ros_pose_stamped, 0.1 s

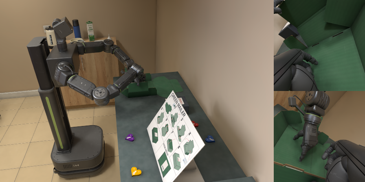R 565 -123 885, 3 10 -99, 34 93 10, 32, tips 13 9 91, 13 70 91, 5 37 63, -8 34 56, -18 33 50. L 553 2 771, 1 -1 -100, -50 86 -1, 61, tips 12 11 103, 13 -87 104, 5 -37 63, -8 -33 56, -18 -33 50. Base. Camera 406 -1462 1662, 9 84 -53, 99 -12 -3
right_pose: {position: {x: 0.5650, y: -0.1230, z: 0.8854}, orientation: {x: 0.173, y: 0.983, z: 0.052, w: 0.009}}
right_gripper: {position: 0.0317}
right_thumb: {thumb_x: 0.0127, thumb_y: 0.0088, thumb_z: 0.0909}
right_index: {index_x: 0.0128, index_y: 0.0696, index_z: 0.0914}
right_middle: {middle_x: 0.0053, middle_y: 0.0367, middle_z: 0.0626}
right_ring: {ring_x: -0.0083, ring_y: 0.0335, ring_z: 0.0559}
right_little: {little_x: -0.0182, little_y: 0.0326, little_z: 0.0504}
left_pose: {position: {x: 0.5525, y: 0.0019, z: 0.7708}, orientation: {x: -0.260, y: 0.966, z: -0.005, w: 0.004}}
left_gripper: {position: 0.0606}
left_thumb: {thumb_x: 0.0123, thumb_y: 0.0112, thumb_z: 0.1027}
left_index: {index_x: 0.0129, index_y: -0.0875, index_z: 0.1039}
left_middle: {middle_x: 0.0053, middle_y: -0.0365, middle_z: 0.0625}
left_ring: {ring_x: -0.0084, ring_y: -0.0333, ring_z: 0.0557}
left_little: {little_x: -0.0181, little_y: -0.0331, little_z: 0.0504}
base: {forward: 0.0000, left: 0.0000, turn_left: 0.000}

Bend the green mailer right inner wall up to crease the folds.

right_pose: {position: {x: 0.5659, y: -0.0892, z: 0.8910}, orientation: {x: 0.173, y: 0.983, z: 0.053, w: 0.008}}
right_gripper: {position: 0.0308}
right_thumb: {thumb_x: 0.0133, thumb_y: 0.0096, thumb_z: 0.0911}
right_index: {index_x: 0.0124, index_y: 0.0693, index_z: 0.0909}
right_middle: {middle_x: 0.0053, middle_y: 0.0366, middle_z: 0.0619}
right_ring: {ring_x: -0.0077, ring_y: 0.0335, ring_z: 0.0555}
right_little: {little_x: -0.0178, little_y: 0.0325, little_z: 0.0496}
left_pose: {position: {x: 0.5511, y: 0.0030, z: 0.7562}, orientation: {x: -0.260, y: 0.966, z: 0.001, w: 0.000}}
left_gripper: {position: 0.0455}
left_thumb: {thumb_x: 0.0171, thumb_y: 0.0023, thumb_z: 0.1047}
left_index: {index_x: 0.0146, index_y: -0.0749, index_z: 0.1072}
left_middle: {middle_x: 0.0053, middle_y: -0.0366, middle_z: 0.0632}
left_ring: {ring_x: -0.0085, ring_y: -0.0333, ring_z: 0.0556}
left_little: {little_x: -0.0179, little_y: -0.0331, little_z: 0.0505}
base: {forward: 0.0000, left: 0.0001, turn_left: 0.000}
